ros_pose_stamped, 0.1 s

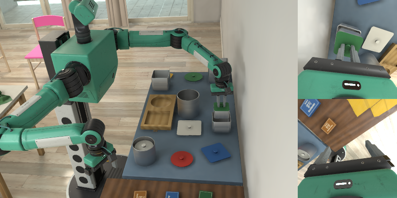R 357 -584 261, 0 1 -100, -35 -94 -1, 110. L 731 98 161, 1 0 -100, -97 -23 -1, 18. Base. Camera 839 -1334 1131, -28 79 -54, 96 28 -9
right_pose: {position: {x: 0.3572, y: -0.5838, z: 0.2606}, orientation: {x: -0.984, y: 0.176, z: 0.000, w: 0.004}}
right_gripper: {position: 0.1100}
left_pose: {position: {x: 0.7309, y: 0.0983, z: 0.1615}, orientation: {x: -0.786, y: 0.618, z: -0.003, w: 0.005}}
left_gripper: {position: 0.0183}
base: {forward: 0.0000, left: 0.0000, turn_left: 0.000}

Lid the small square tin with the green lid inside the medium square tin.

right_pose: {position: {x: 0.3572, y: -0.5841, z: 0.2604}, orientation: {x: -0.984, y: 0.176, z: 0.001, w: 0.003}}
left_pose: {position: {x: 0.7327, y: 0.1030, z: 0.1443}, orientation: {x: -0.787, y: 0.616, z: -0.002, w: 0.005}}
left_gripper: {position: 0.0001}
base: {forward: 0.0000, left: -0.0001, turn_left: -0.001}
